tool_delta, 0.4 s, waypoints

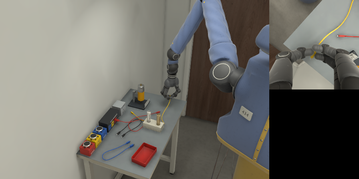R 246 1164 1682, 0 100 1, -94 0 -34, 0, tips 0 -12 159, 15 3 158, -15 12 161. Base. Camera 1243, -1 54 84, 100 2 0

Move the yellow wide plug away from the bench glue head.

R492471564501500510500t500505496i500500500m500493496 B500500500
